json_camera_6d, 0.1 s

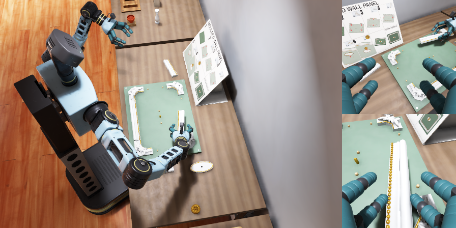R 52 79 1588, 3 -39 92, 100 4 -2, 59, tips 19 -38 131, 19 38 131, -19 23 132, -19 -24 132. L -234 -392 1577, 78 56 29, -38 79 -49, 63, tips 19 40 131, 19 -39 131, -19 -39 131, -19 39 131. Base. Camera 1486, 1 -53 -85
{"right": {"position": [0.052, 0.079, 1.588], "rotation": [0.028, -0.919, -0.394, 0.999, 0.037, -0.015], "gripper": 0.059, "thumb": [0.019, -0.038, 0.131], "index": [0.019, 0.038, 0.131], "middle": [-0.019, 0.023, 0.132], "ring": [-0.019, -0.024, 0.132]}, "left": {"position": [-0.234, -0.392, 1.577], "rotation": [0.497, -0.273, -0.824, -0.379, 0.785, -0.489], "gripper": 0.063, "thumb": [0.019, 0.040, 0.131], "index": [0.019, -0.039, 0.131], "middle": [-0.019, -0.039, 0.131], "ring": [-0.019, 0.039, 0.131]}, "base": [0.000, 0.000, 0.000]}

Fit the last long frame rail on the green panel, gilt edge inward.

{"right": {"position": [0.051, 0.078, 1.587], "rotation": [0.027, -0.919, -0.394, 0.999, 0.036, -0.017], "gripper": 0.059, "thumb": [0.019, -0.038, 0.131], "index": [0.019, 0.037, 0.131], "middle": [-0.019, 0.004, 0.126], "ring": [-0.019, -0.005, 0.126]}, "left": {"position": [-0.235, -0.392, 1.577], "rotation": [0.496, -0.274, -0.824, -0.379, 0.785, -0.490], "gripper": 0.063, "thumb": [0.019, 0.040, 0.131], "index": [0.019, -0.039, 0.131], "middle": [-0.019, -0.040, 0.131], "ring": [-0.019, 0.040, 0.131]}, "base": [0.026, 0.003, 0.098]}
